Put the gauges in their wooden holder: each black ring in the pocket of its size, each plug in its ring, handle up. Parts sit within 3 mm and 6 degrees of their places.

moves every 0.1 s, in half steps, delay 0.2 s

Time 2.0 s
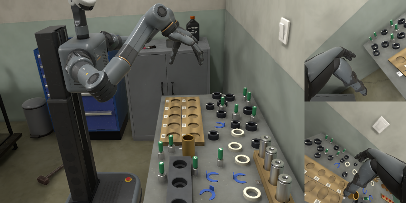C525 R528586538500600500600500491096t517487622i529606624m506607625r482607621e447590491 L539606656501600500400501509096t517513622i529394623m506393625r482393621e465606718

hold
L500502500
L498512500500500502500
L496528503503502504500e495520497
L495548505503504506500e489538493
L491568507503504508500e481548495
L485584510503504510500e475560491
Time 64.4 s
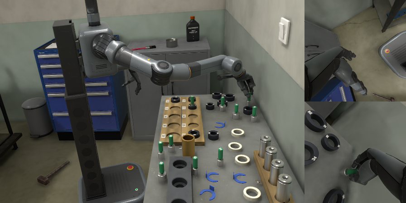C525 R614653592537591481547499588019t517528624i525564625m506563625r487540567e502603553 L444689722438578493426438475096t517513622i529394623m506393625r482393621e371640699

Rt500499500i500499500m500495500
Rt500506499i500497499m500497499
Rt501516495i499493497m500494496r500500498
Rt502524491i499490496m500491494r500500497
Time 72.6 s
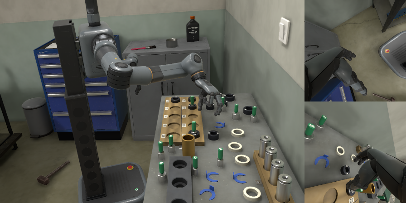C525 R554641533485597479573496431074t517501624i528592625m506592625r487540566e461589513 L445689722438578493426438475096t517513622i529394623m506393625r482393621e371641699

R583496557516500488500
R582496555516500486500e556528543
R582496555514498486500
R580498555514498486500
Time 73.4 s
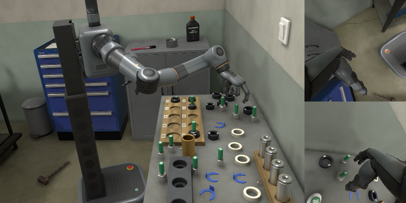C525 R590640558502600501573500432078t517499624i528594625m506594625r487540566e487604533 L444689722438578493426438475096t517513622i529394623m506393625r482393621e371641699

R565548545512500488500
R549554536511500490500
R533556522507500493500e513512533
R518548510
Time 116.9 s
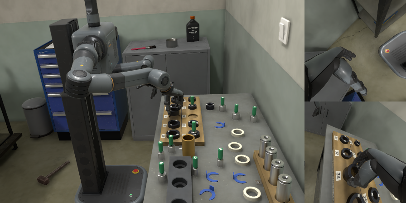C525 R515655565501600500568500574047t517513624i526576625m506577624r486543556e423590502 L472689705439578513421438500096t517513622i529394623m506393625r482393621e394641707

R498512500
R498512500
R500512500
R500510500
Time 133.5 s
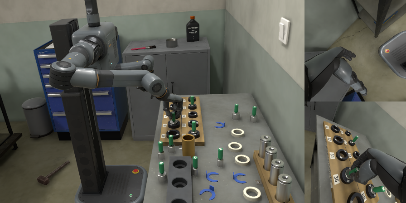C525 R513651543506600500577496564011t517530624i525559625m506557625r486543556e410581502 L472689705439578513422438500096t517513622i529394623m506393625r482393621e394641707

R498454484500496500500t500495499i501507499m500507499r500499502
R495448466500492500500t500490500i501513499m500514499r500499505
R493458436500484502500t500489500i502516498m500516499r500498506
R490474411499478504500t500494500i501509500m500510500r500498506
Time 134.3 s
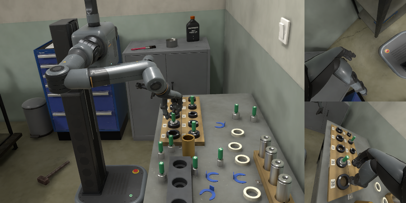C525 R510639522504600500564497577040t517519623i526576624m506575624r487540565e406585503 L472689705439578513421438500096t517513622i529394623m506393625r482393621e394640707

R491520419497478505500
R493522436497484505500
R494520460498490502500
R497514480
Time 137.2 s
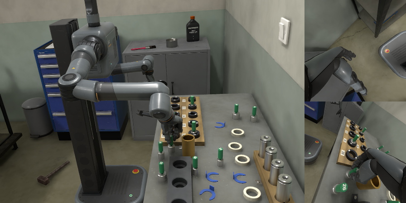C525 R508654498501600500547500588010t517532623i525559625m506558624r487540565e416594503 L472689705439578513421438500096t517513622i529394623m506393625r482393621e394641707

R500482500r500500497
R500462502t503524491
R502436514r500500497
R502416530
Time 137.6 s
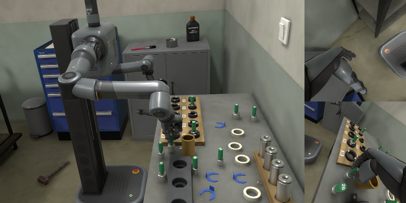C525 R508651498501600500547500588008t517533623i525558625m506558624r487540561e416592502 L472689705439578513422438500096t517513622i529394623m506393625r482393621e394641707

R505414554500496500500
R509428578502494500500r500501498e496470499
R511444593502494500500e498474498 Le500500498
R510464600502494500500e500478498
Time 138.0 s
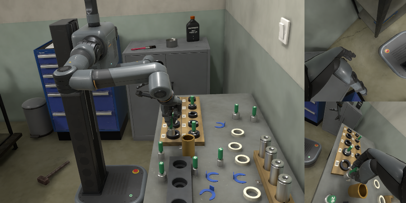C525 R508635507501600500545500589008t517533623i524558625m506558624r487540559e414585502 L472689705439578513421438500096t517513622i529394623m506393625r482393621e394641707

R511482606502492500500r500501499
R513488607502492498500
R511498608502494498500
R511502608502494498500e528486498
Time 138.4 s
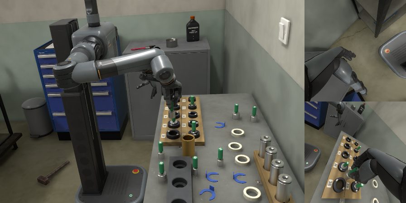C525 R511628529501600500540499592008t517533623i524558625m506558624r487542557e415581501 L472689705439578513421438500096t517513622i529394623m506393625r482393621e394641707

R513502609502492498500e538490499
R513502611502492498500
R513502611504492497500
R513502609504492497500
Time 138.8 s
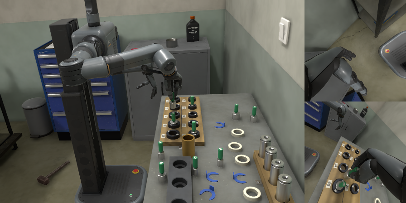C525 R513629552502600500535499594008t517533623i524558625m506558624r487542557e421578501 L472689705439578513421438500096t517513622i529394623m506393625r482393621e394640707

R513502609502494498500
R513502609502494498500
R513508609502492498500
R513514609502492498500
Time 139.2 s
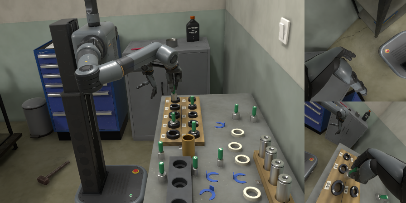C525 R516629576502600502531498595008t517533623i524558625m506558624r487542557e434586503 L472689705439578513421438500096t517513622i529394623m506393625r482393621e394640707

R512524603502494498500
R509534596502494498500
R509540576502494498500
R505542554
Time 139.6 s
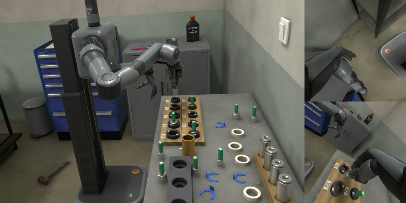C525 R518634599502600502525497597008t517533623i524558625m506558624r487542557e450598510 L472689705439578513421438500096t517513622i529394623m506393625r482393621e394640707

R502536530
R502524512502500500500
R500512502
hold
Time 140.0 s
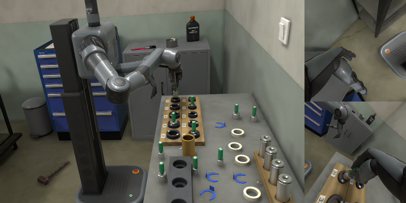C525 R519642609503600503523497597008t517533623i524558625m506558624r487542557e457606516 L472689705439578513421438500096t517513622i529394623m506393625r482393621e394640707

hold
hold
R498502500
R498506498502500502500
R498508498
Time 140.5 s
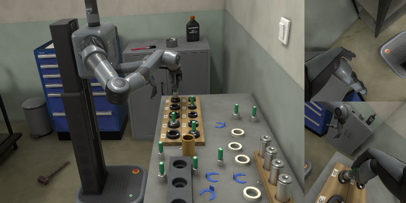C525 R519643609503600503523496597008t517533623i524558625m506558624r487542557e457606516 L472689705439578513421438500096t517513622i529394623m506393625r482393621e394640707

R500510500
R500514500
R500518500
R498522500
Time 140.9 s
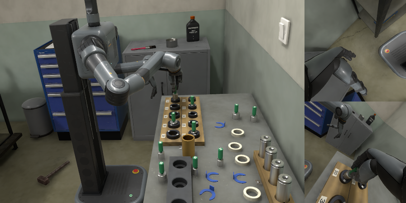C525 R519646609502600504523495597008t517533623i524558625m506558624r487542557e456607516 L472689705439578513421438500096t517513622i529394623m506393625r482393621e394640707

R498524500
R500524500
R500524500
R500518500
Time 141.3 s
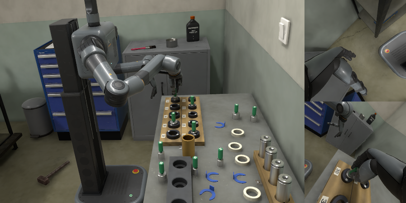C525 R519650609502600504523495597008t517533623i524558625m506558624r487542557e455609517 L472689705439578513421438500096t517513622i529394623m506393625r482393621e394640707

R498514500
hold
R500514498
R500514498
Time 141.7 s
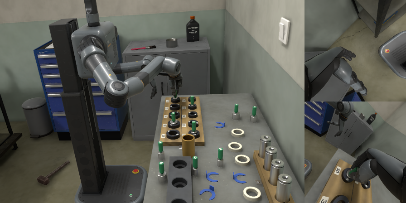C525 R519651609503600505523495597008t517533623i524558625m506558624r487542557e455610517 L472689705439578513421438500096t517513622i529394623m506393625r482393621e394640707

hold
Rt503518494i499489496m500491496
R500508498t501506499i500496499m500497499
R500500498t500499500i500501500m500501500
Rt500499500i500501500m500501500
R500498498t500498500i500502500m500502500
R498486500t500498500i500502500m500502500
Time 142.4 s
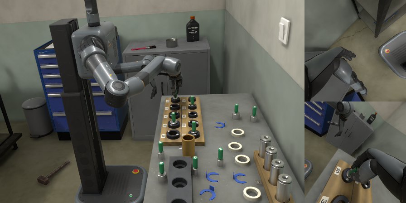C525 R519651609502600504523495597011t517532623i525560625m506559625r487542557e455610517 L472689705439578513421438500096t517513622i529394623m506393625r482393621e394640707

R502470500t500495500i501507500m500507500r500499501
R511454492500504500500t500490500i501512499m500513499r500499505
R524444483500510500500t500489500i501512499m500513499r500499505
R544450468500520500500t500493500i501508500m500508500r500499506
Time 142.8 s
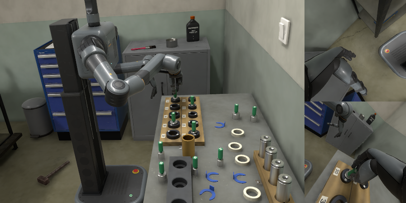C525 R519647609502600504524495597020t517528623i525564625m506564625r487542558e456608517 L472689705439578513421438500096t517513622i529394623m506393625r482393621e394640707

R566462452498528500500r500499505
R579476445498532500500
R585486442498534500500r500500502
R584496440498536500500r500500501
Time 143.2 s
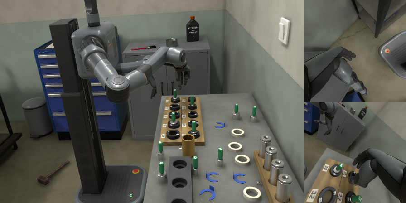C525 R530637601502600503539496592039t517519623i526575625m506575625r487540565e457604515 L472689705439578513421438500096t517513622i529394623m506393625r482393621e394640707

R583504442498536500500r500500501
R581508442498536500500
R583510440498534500500
R583510442498534498500e524496515
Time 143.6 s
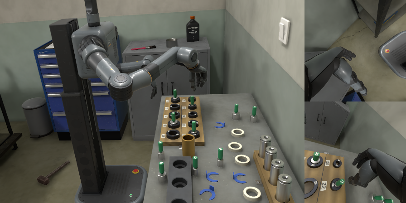C525 R549637588502600502562497578039t517519623i526575625m506575625r487540566e461602517 L472689705439578513421438500096t517513622i529394623m506393625r482393621e394640707

R585510442498536498500e529494518
R583512442498536500500
R581512442500536500500
R579516445498534500500
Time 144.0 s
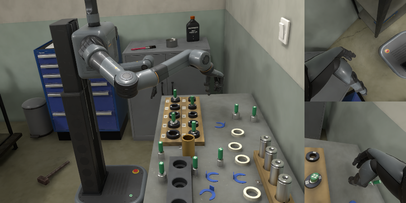C525 R567638575502600501581498559039t517519623i526575625m506575625r487540567e466602520 L472689705439578513421438500096t517513622i529394623m506393625r482393621e394640707

R575518447498532498500
R563518457498526498500
R548518467498520498500
R531516479498514498500
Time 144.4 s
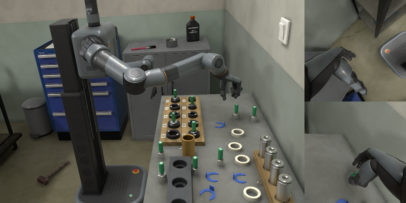C525 R583642563501600500593499538039t517519623i526575625m506575625r487540567e474601528 L472689705439578513421438500096t517513622i529394623m506393625r482393621e394640707

R517512490
R505508495500502500500
hold
hold
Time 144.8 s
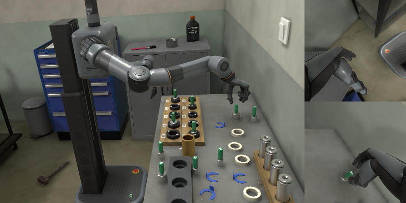C525 R589645559501600499595499530039t517519623i526575625m506575625r487540567e478601533 L472689705439578513421438500096t517513622i529394623m506393625r482393621e394640707

hold
R500514500t500505500i499494500m500495500
R500530500
R500536500i499494500m500495500
R500532500t500504500i499494500m500495500
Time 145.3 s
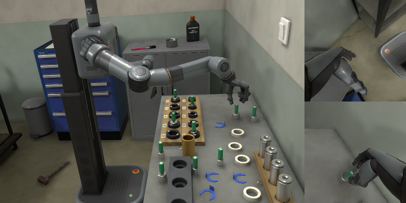C525 R590646559501600500596499529037t517520624i526574625m506574625r487540567e478602533 L472689705439578513421438500096t517513622i529394623m506393625r482393621e394640707

R498524500t500504500i499494500m500495500
R498514502t500504500i499494500m500495500
R500506500t500504500i499494500m500495500
Rt500504500i499494500m500495500
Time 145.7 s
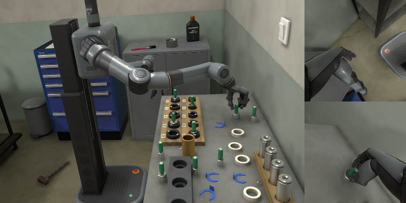C525 R589653559501600500596500529024t517526624i525565625m506567625r487540567e478604534 L472689705439578513421438500096t517513622i529394623m506393625r482393621e394640707

Rt500504500i499493500m500495500
R500500500t500505500i500497499m500495500
Rt500499500i500499499m500495500
Rm500495500
